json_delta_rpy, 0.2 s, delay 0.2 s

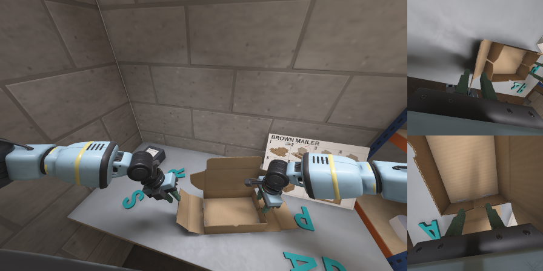R 426 -204 80, 2 2 -100, 98 17 2, 47. L 370 159 146, 6 -37 -93, 14 -92 37, 25. Base. Camera 94 11 660, 81 9 -58, 11 -99 0

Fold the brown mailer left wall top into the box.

{"right": {"grip": 0.44}, "left": {"position": {"x": -0.4, "y": 2.1, "z": -1.2}, "rotation": {"roll": 0.3, "pitch": 0.4, "yaw": 0.0}}}
